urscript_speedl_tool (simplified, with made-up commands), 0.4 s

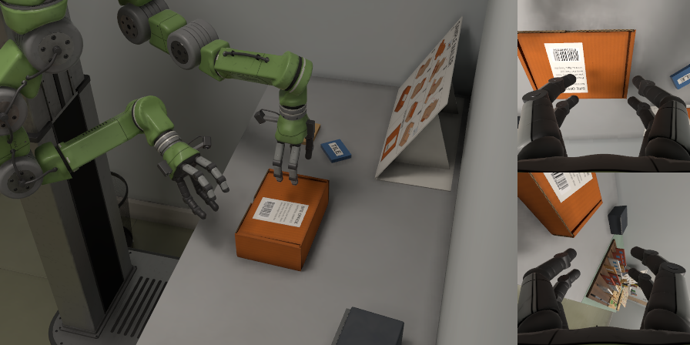R -148 1083 1182, 59 47 -65, 31 -88 -35, 78, tips 18 -47 147, 18 47 146, -18 47 147, -18 -47 147. L 36 1097 1311, 1 100 -1, 37 0 93, 81, tips 19 49 147, 18 -48 147, -18 -48 147, -18 48 147. Base. Camera 1253, -3 65 76, 100 4 0

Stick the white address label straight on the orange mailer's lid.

right: speedl(in_tool([0.000, 0.000, 0.000, 0.00, 0.00, 0.00]), a=5)
right: rq_move(95)
right: set_thumb([0.000, 0.000, 0.000])
right: set_index([0.000, 0.000, 0.000])
right: set_middle([0.000, 0.000, 0.000])
right: set_ring([0.000, 0.000, 0.000])
left: speedl(in_tool([-0.036, 0.191, -0.024, 0.00, 0.00, 0.00]), a=5)
left: rq_move(69)
left: set_thumb([0.000, 0.000, 0.000])
left: set_index([0.000, 0.000, 0.000])
left: set_middle([0.000, 0.000, 0.000])
left: set_ring([0.000, 0.000, 0.000])
set_base([0.000, 0.000, 0.000])
